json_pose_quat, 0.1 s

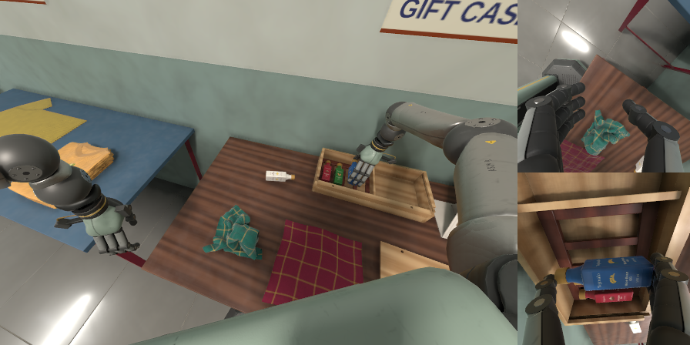R 582 -567 889, 8 16 -98, -85 53 2, 126, tips 0 -79 143, 23 75 147, 0 76 146, -23 74 147. L 410 301 1015, -1 0 -100, 100 -1 -1, 56, tips 0 38 145, 23 -36 146, 0 -36 146, -23 -36 146. Base. Head -12 50. Camera 131 -17 1535, 63 -13 -77, -21 -98 0
{"right": {"position": [0.582, -0.567, 0.889], "rotation": [0.073, -0.482, 0.871, 0.050], "gripper": 0.126, "thumb": [0.000, -0.079, 0.143], "index": [0.023, 0.075, 0.147], "middle": [0.000, 0.076, 0.146], "ring": [-0.023, 0.074, 0.147]}, "left": {"position": [0.410, 0.301, 1.015], "rotation": [0.003, -0.711, -0.704, 0.000], "gripper": 0.056, "thumb": [0.000, 0.038, 0.145], "index": [0.023, -0.036, 0.146], "middle": [0.000, -0.036, 0.146], "ring": [-0.023, -0.036, 0.146]}, "base": [0.000, 0.000, 0.000], "head": [-0.210, 0.871]}

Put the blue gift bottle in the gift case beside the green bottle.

{"right": {"position": [0.582, -0.567, 0.873], "gripper": 0.123, "thumb": [0.000, -0.064, 0.149], "index": [0.023, 0.068, 0.149], "middle": [0.000, 0.068, 0.148], "ring": [-0.023, 0.068, 0.149]}, "left": {"rotation": [0.003, -0.711, -0.704, 0.001], "gripper": 0.055}}
